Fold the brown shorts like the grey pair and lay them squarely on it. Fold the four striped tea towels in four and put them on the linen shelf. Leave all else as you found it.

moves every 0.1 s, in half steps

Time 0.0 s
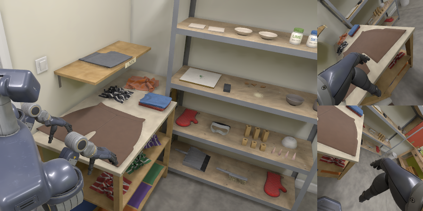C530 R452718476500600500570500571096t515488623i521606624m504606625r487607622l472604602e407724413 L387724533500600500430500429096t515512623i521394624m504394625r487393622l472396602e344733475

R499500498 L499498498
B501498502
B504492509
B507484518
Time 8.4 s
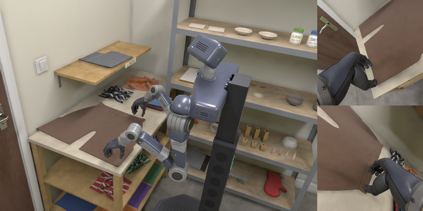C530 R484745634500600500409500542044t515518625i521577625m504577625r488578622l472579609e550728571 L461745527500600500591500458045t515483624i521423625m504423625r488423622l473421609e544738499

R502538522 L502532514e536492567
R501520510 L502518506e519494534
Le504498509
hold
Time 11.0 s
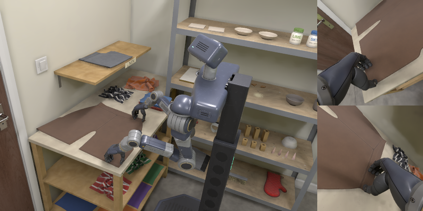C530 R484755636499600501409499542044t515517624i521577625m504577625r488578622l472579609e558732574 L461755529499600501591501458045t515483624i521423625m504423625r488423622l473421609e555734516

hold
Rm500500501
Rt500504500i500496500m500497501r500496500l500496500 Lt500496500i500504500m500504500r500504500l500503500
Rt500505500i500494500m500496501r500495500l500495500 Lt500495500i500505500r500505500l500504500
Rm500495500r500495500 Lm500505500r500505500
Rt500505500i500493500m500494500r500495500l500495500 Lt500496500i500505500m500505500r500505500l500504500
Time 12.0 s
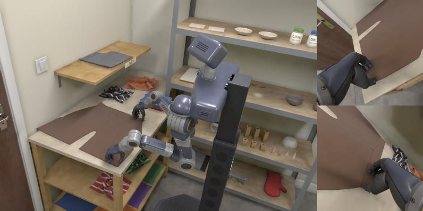C530 R484755636499600501409498542033t515522625i521570626m504570626r488567622l472569609e558732574 L461755529499600501591501458033t515476625i521427626m504430625r488433622l472429609e555734516

Rt500507500m500494500r500495500l500495500 Lt500495500i500502499m500505500r500505500l500505500
Rt500507499m500494499r500495500l500494500 Lt500495500m500505500r500505500l500505500
Rt500508499m500498499r500495500l500494500 Lt500495500i500501499m500505500r500505500l500505500
Rt500508499r500494500l501494500 Lt500495500m500506500r500505500l500506500
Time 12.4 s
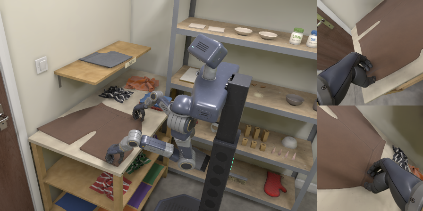C530 R484755636499600501409499542026t515526625i521568626m504566626r488561622l472562609e558732574 L461755529499600501591501458026t515472625i521429625m504434626r488439622l472435609e555734516

Rr500494500l501494500 Lt500494499i500499500r500505500l500506500
Rt501508498i500495499m500498499r500501500l500503500 Lt500493499i500499500m500501499r500505500l500506500
Rt502521493i500487497m500493498l500504500 Lr500505500l500506500
Rt504533486i499480494m500489497 Lt500495500r500506500l500506500
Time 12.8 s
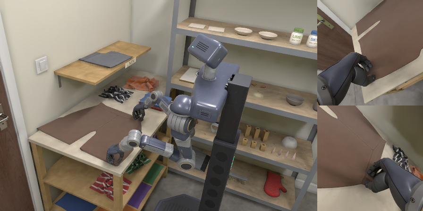C530 R484755636499600501409499542017t515534623i521567625m504565625r488559622l472561609e557732574 L461755529499600501591501458021t515468625i521429625m504435625r488445622l472442610e555734516

Rt504532485i499479493m501490497 Lt500495500r500506500l500506500
Ri499482493m501492497r500499500l500498500 Lt500494499m500500501r500506500l501506500
Rr500498500 Lt500497499r500502500l500504500
Ri499481493m500491497 Lt501484495i500507499m500504499r500487499l501488500
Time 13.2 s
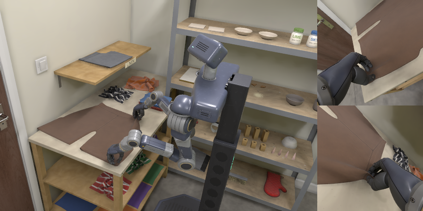C530 R484755636499600501409499542001t517546619i521563625m505561624r488559622l472561609e558732574 L461755529500600500591501458019t515466625i521428625m504435625r487451622l472449610e555734516

Rt503520489r500498500l500498500 Lt503472488i500514497m500508497l500486499
Ri500480493 Lt505464481i499519494m500510495
Rt503521489m500491497 Lt504474485i499515495m500510496r500496500
Rm500490497r500499500 Ll500499500
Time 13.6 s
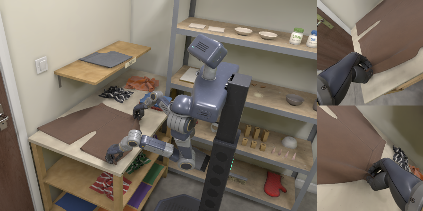C530 R484755636499600501409499542001t517546620i521563625m504561624r488558622l472559609e558732574 L461755529499600501591501457000t516450619i520435624m504437624r487438621l472436609e555734516

Ri499480492r500498500l500499500 Lt504479488
Rt502522488i498479492m501490496 Li500514496
R504506499m501490496l500499500 Ll500501500
Rt502523488 Lm501510497r500501500
Rl500499500 Lt504478487i500515495
Rr500499500
Ri499478492m501489496
Ll500501500
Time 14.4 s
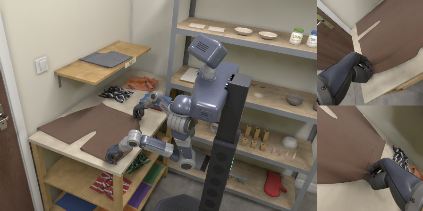C530 R484755636499600501409499542000t517546620i521563626m504560625r488555622l472557609e558732574 L461755529499600501591501458000t516450620i521435624m504437625r487439621l472437609e555734516

R504506501
Rt502524487i499477491r500499499l500499500
Rm500489495
R504506499
Rm500488495r500499500
Rt502524486 Lm500511496
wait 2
R504504499
hold
Rl501499500
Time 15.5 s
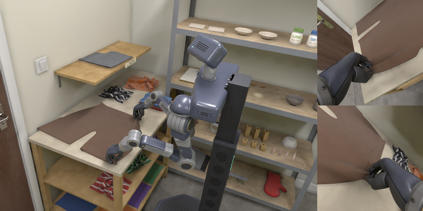C530 R484755636499600501409499542000t518546621i523563626m504560626r487554622l472556609e557732574 L461755529499600501591501458000t516450620i521435624m504437625r487439621l472438609e555734516

hold
hold
R506496498 L506492498
R510484497 L508478498
R514470496t502525486r500499500 L510462499e483506484
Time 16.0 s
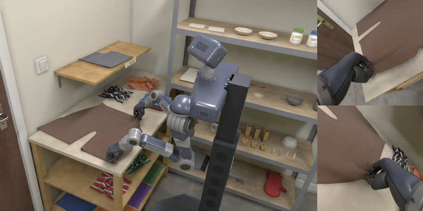C530 R485753636500600500409500542000t518546621i523562626m504560626r487554622l473555609e557732574 L462752529500600500591500458000t516449620i521435624m504438625r487439621l472438609e554735515

R516460498i497477491 L513450501i499516495r500501500e476510473
R520460499 L515446500e468512457
R522466498m500488495 L517448502e458514435
R522470498i499476491r500499500 L519450503t503478487e444512397
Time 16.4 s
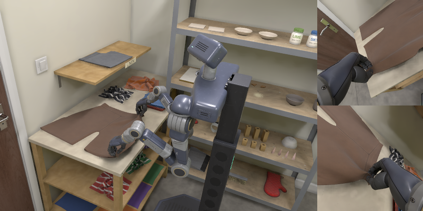C530 R489745635500600500409499542000t517546621i520563626m504559626r487554622l473555609e555731574 L465741530500600500591500458000t516449620i521435625m504438625r487440621l472438609e547737506

R527472499 L521452503e425502365
R531472500l500499500 L523452502
R531476500t503526486i503476490m501489495 L526452504l500501500
R532478504r500499500 L525450508t503478486i499517494
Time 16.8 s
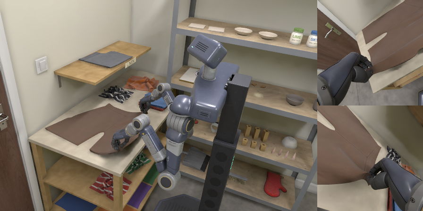C530 R495739635500600501409499542000t517546621i517562626m503558625r487553622l473554609e555731574 L470730531500600500591500458000t516449620i521435625m504438625r487440621l472438609e532736483

R534478503498498501500e490496501 L523450510
R532476504i502475490 L519450509
R528474505m501489495 L517450510
R526472506 L513450511e404458488
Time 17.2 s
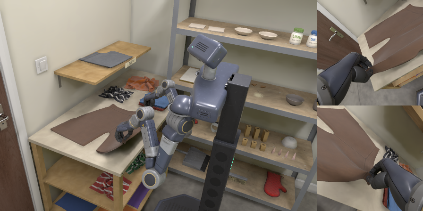C530 R501734636499600500409499541000t517547621i515562626m503557625r487552622l473554609e553730574 L474719533500600500591500458000t516449620i521435625m503438625r487440621l472438609e513730476

R524472506499498498500t503526485l500499500 L512448513e390434469
R522472505 L509448512e383402450
R520470505500498500500m502489495 L511450510e395388453
R520468507 L511450512e411390469
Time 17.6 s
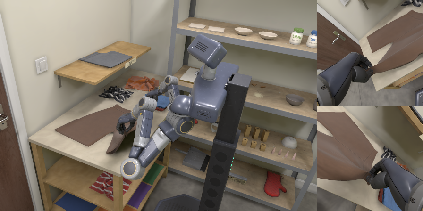C530 R505727637500600500408500539000t517547621i516562626m504557625r487552622l473553609e547728576 L475708536500600500591500458000t516449620i521435625m503438625r487440621l472439609e489711468

R523468508500498500500 L510448514e428396486
R521468509 L510446514e441402495
R519466508500498500500 L510446514e453408502
R517464508 L510448514m501510496e462414506
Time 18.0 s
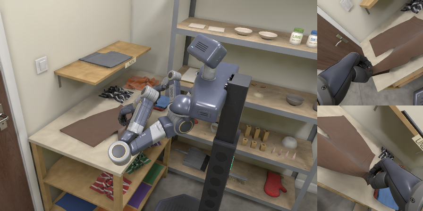C530 R509720639500600500408500538000t518547621i516562626m504557626r487552622l473553609e539724580 L477696539500600500591500458000t516449620i521435625m503438625r487440621l472439609e475689467

R515466510e452468515 L509450512e469420508
R513472509e441452495 L507458511e480438509
R510480506500498500500e443442480 L506470507e487458507
R506490500e465462484 L505484503
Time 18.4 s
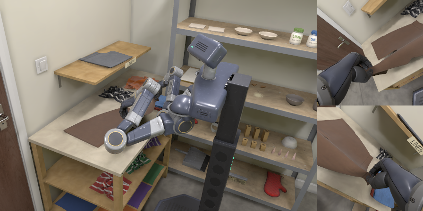C530 R511715640500600500407500537000t518547621i516562626m504557626r487552622l473553609e527715580 L478689541500600500591500458000t516449620i521435625m504438625r487440621l472439609e470675469

Re488486493 L502494501500500500500
hold
R502498501
hold
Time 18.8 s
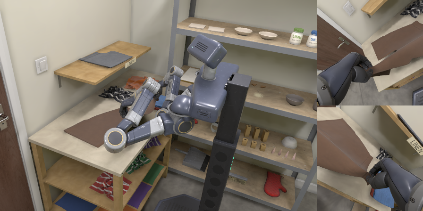C530 R511715640500600500407500537000t518547621i516562626m504557626r487552622l473553609e526713579 L478688541500600500591500458000t516449620i521435625m504438625r487440621l472439609e470674469

hold
R502498501
hold
hold
hold
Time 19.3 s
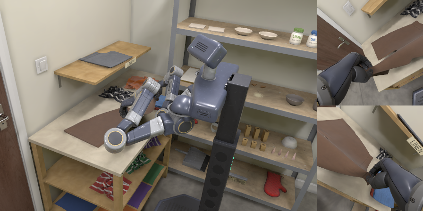C530 R511715641500600500407500537000t518547621i516562626m504557626r487552622l473553609e525713579 L478689541500600500591500458000t516449620i521435625m504438625r487440621l472439609e470674469

hold
hold
hold
hold
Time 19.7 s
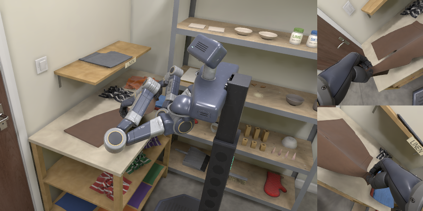C530 R511715641500600500407500537000t518547621i516562626m504557626r487552622l473553609e525713579 L478689541500600500591500458000t516449620i521435625m504438625r487440621l472439609e470674469

hold
B501499501
B507499501
B518500500
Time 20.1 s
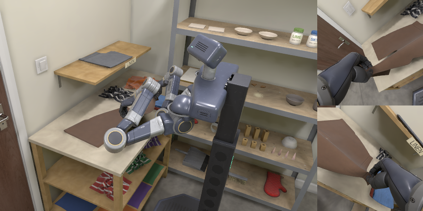C530 R510714641499600500407499537000t518547621i516562626m504557626r487552622l473553609e524713580 L477688541500600500591501458000t516449620i521435625m504438625r487440621l472439609e469674470

R499500502 B526500500
L492502502 B525500500
B515500500
hold
